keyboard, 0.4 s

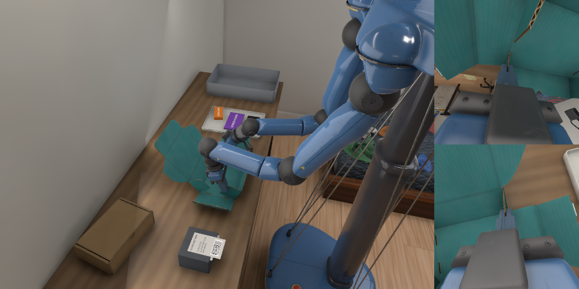R 17 931 1128, -59 76 27, 34 -7 94, 2. L 37 938 881, 29 96 -3, 20 -3 98, 2. Base. Camera 1004, 0 63 78, 100 -1 0

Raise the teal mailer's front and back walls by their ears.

R> d3 s1 j2 x2 L> a3 f2 w2 k1 l3 z11
